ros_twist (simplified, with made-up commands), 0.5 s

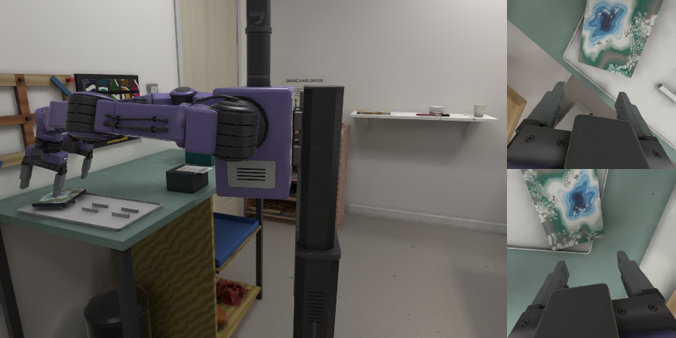R 722 -140 86, 30 6 -95, 93 18 31, 77. L 686 43 84, 31 6 -95, -93 -18 -32, 80. Base. Camera -59 860 383, 14 -96 -26, -99 -14 0

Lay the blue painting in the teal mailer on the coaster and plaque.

right_twist: {linear: {x: -0.003, y: -0.003, z: -0.080}, angular: {x: 0.00, y: 0.00, z: -0.02}}
right_gripper: {position: 0.000}
left_twist: {linear: {x: 0.003, y: -0.010, z: -0.078}, angular: {x: 0.00, y: 0.02, z: -0.02}}
left_gripper: {position: 0.000}
cmd_vel: {linear: {x: 0.000, y: 0.000}, angular: {z: 0.000}}
